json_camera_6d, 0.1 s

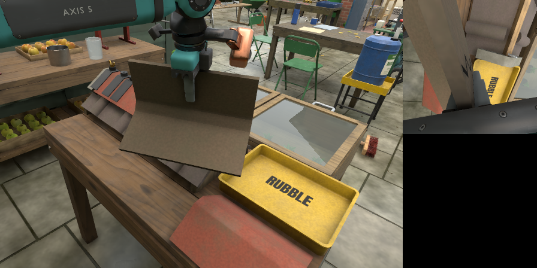R -23 -95 619, 0 72 69, 28 -66 70, 12. Base. Camera 618, 6 -83 -55
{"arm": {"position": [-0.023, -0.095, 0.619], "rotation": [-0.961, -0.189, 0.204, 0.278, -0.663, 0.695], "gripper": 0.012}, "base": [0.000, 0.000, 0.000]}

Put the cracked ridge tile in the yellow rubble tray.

{"arm": {"position": [0.036, -0.068, 0.577], "rotation": [-0.978, 0.061, -0.200, -0.195, -0.609, 0.769], "gripper": 0.000}, "base": [0.000, 0.000, 0.000]}
